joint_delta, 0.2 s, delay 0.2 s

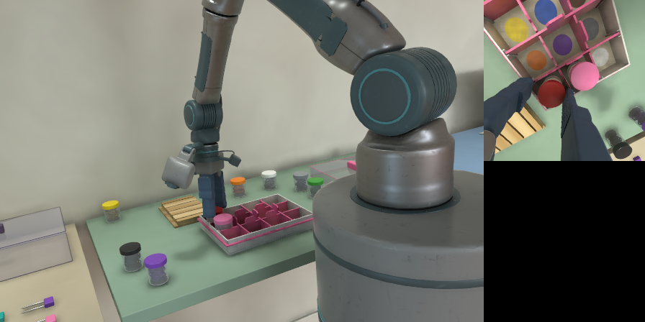R joints -13 45 110 13 28 -38, 511 139 58, -8 9 -99, -63 77 12, 53. Torso joints 207. Base. Camera -428 563 482, 84 -47 -28, -51 -85 -10

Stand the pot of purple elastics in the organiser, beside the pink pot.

R498487504497508506500
